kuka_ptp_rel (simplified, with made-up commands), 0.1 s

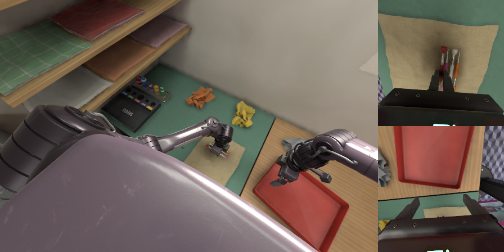R joints 84 37 -116 93 -61 -7 56, 460 -183 181, 0 0 -100, -100 0 0, 110. L joints 17 8 -30 64 -48 -69 -17, 451 86 40, -1 0 -100, 100 -1 -1, 9. Torso joints 944. Base. Head 35 59. Camera 112 37 839, 41 29 -86, 57 -82 0

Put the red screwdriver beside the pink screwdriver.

L: PTP_REL {A1 0.28, A2 -0.07, A3 -0.55, A4 -0.74, A5 0.70, A6 0.56, A7 -0.31}
L: GRIP(6.6)
